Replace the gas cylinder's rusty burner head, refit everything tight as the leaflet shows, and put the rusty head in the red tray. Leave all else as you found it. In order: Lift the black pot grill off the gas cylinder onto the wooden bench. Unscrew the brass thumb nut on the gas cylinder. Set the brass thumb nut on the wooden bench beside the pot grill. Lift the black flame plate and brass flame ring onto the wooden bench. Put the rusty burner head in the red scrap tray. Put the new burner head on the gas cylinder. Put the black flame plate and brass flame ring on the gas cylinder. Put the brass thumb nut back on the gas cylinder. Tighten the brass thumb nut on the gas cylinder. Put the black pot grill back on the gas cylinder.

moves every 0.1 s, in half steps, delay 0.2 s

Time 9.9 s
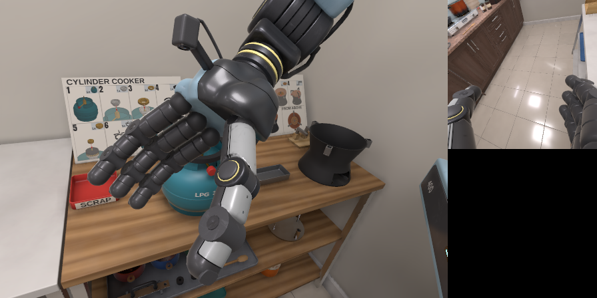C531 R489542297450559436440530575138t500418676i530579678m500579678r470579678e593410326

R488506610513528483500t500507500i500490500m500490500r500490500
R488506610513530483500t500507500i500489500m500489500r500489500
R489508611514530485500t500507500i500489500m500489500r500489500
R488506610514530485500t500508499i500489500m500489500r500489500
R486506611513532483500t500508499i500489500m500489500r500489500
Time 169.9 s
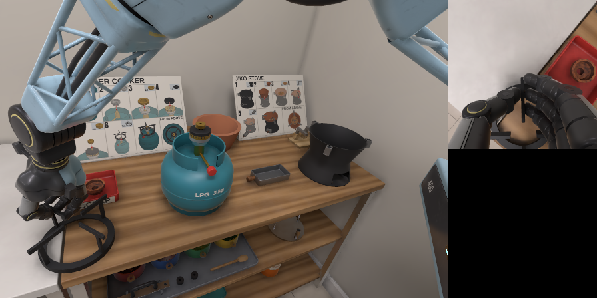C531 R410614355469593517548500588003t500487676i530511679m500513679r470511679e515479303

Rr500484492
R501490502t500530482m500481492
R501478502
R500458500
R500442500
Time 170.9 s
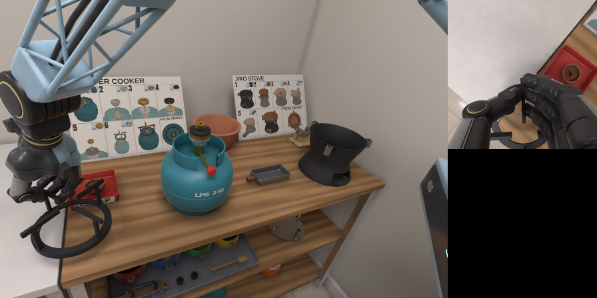C531 R410596355467593518548500588000t500489675i530509677m500512678r470510678e522467301

R500384500
R502384503
R506382505500498497500
R515386511
R528390519499498498500r500483492e538450505
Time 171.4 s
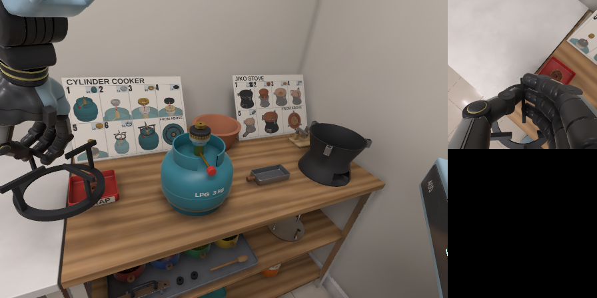C531 R411564355467593517546500589000t500489675i530509677m500512678r470510678e531453300

R546404533498498497500
R561418547
R575442560500498497500
R584462565
R589480566499498498500
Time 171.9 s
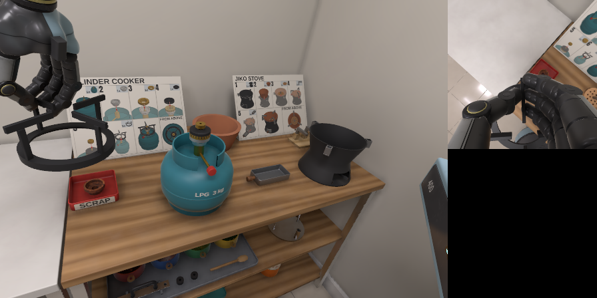C531 R421543362467593516545501589000t500489675i530509677m500512678r470510678e544439304

R592492567498498497500
R592498570499498496500
R591502568
R589502566500498497500
R591500568
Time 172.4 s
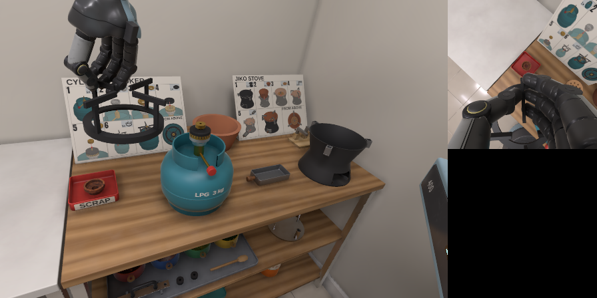C531 R444540380466593516543500590000t500489675i530509677m500512678r470510678e557427313

R592500567
R591502568498498497500
R587518563
R580538561
R561560545i500484493m500480491r500482491
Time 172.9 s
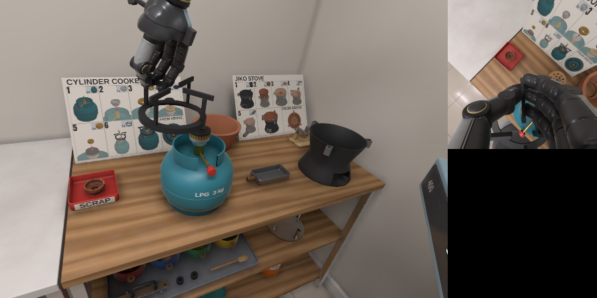C531 R467542397466593515542501591000t500489675i530509677m500512678r470510678e569420323

R537574528
R515570511
R504552502
R502528499500500497500
hold
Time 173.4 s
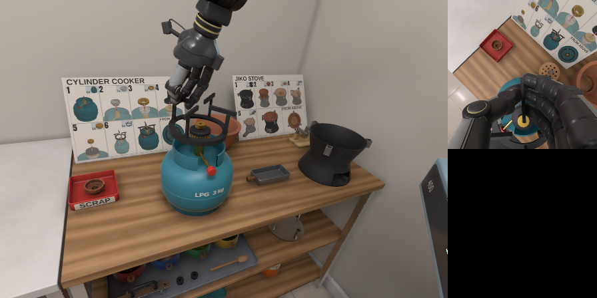C531 R478558405466593515542501591000t500489675i530509677m500511678r470510678e566422331

R502500499
hold
hold
R502502499499502496500
R502510499500504493500
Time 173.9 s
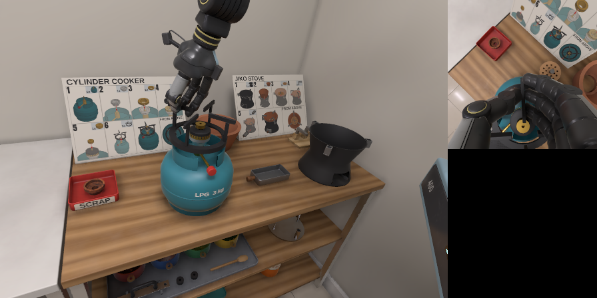C531 R478561405467593515542500591000t500489675i530509677m500511678r470510678e565423331

R502518499499504491500e475514486
R502520499498504494500e476514490
R502518499499502496500e481510494
R503516498e487508499
R502514499e490508503
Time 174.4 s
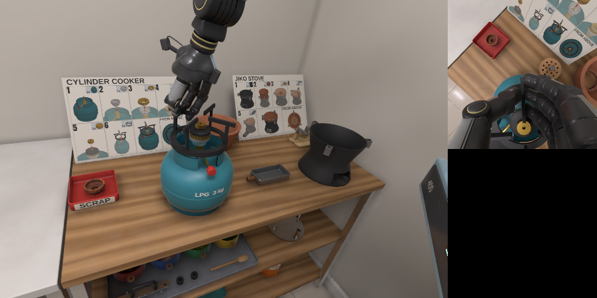C531 R478565405471594516544499590000t500489675i530509677m500511678r470510678e560426330

R503514500e491508504
R503510500e491506501
R502504499e494504499
Re496502498
hold
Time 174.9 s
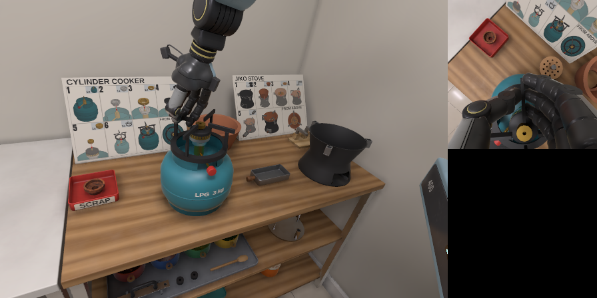C531 R478568405471594516544499590000t500489675i530509677m500511678r470510678e559427331

Rt500528484i500486494m500481492
R500502500500500500500t500514493i500493497m500491496r500491496
Rt500499500i500499500m500499500r500499500
Ri500501500m500501500r500501500
hold
Rt500500499i500501500m500501500r500501500
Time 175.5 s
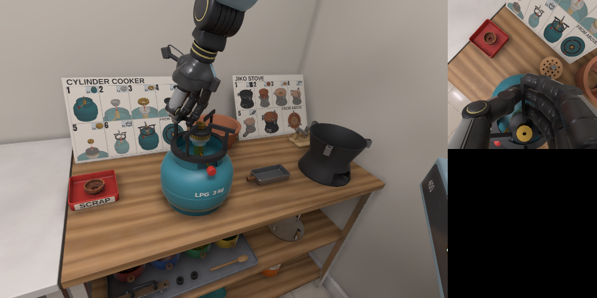C531 R478568405470594516544499590002t500487675i530509677m500512678r470510678e559427331

Rt500499500i500501500m500501500r500501500
Rt500495500i500506500m500505500r500506500
Rt500489501i500511500m500509500r500510500
Rt500486501i500513501m500511500r500512500
Rt500487501i500512501m500511500r500512500
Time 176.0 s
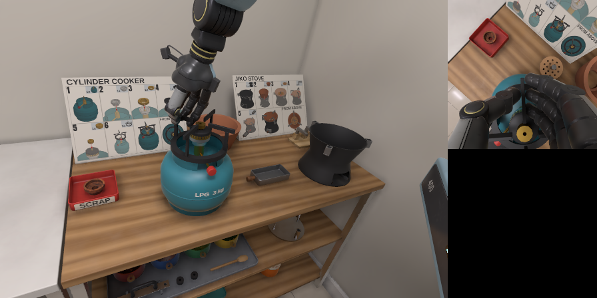C531 R478569405471594516544499590012t500482675i530516677m500518678r470516678e559427331

Rt500488500i500511500m500511500r500512500
Rt500488500i500511500m500511500r500512500
Rt500488500i500512500m500511500r500511500
Rt500488500i500512500m500511500r500511500
Rt500488500i500512500m500511500r500511500
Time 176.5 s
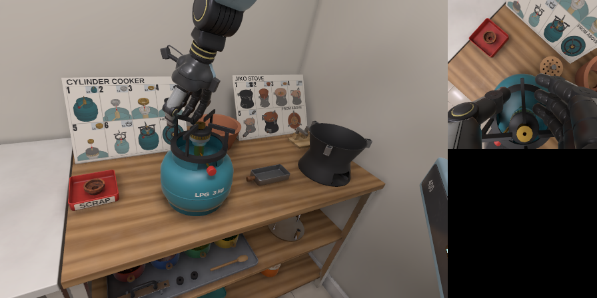C531 R478569405471594516544499590048t500464676i530534678m500535678r470535678e559427331

Rt500492500
hold
hold
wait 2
R500492500
R500480500
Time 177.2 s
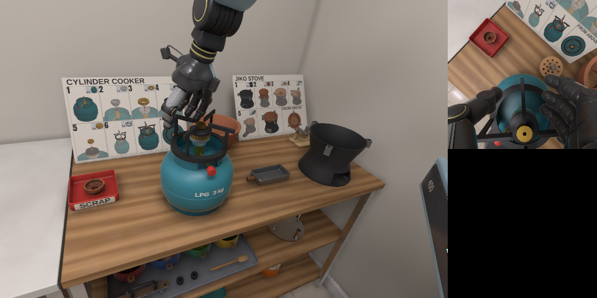C531 R478569405471594516544499590069t500453676i530545678m500545678r470545678e559427331

R502460499
R503440498
R513422493
R524414485
R538414478
